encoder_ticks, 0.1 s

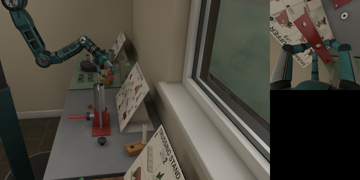R joints 31 10 108 -40 -68 -114, 464 -316 250, 40 -32 -86, 6 94 -33, 36, tips 0 -22 149, 32 18 153, -18 10 151. Torso joints 845. Base. Camera -221 -1378 766, 57 69 -45, 78 -63 1
2396,2167,3277,1590,1273,751,36,0,-22,149,32,18,153,-18,10,151,845,0,0,2048

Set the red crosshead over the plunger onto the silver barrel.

2442,2203,3335,1623,1231,659,22,0,-18,147,13,7,146,-6,3,145,845,0,0,2048
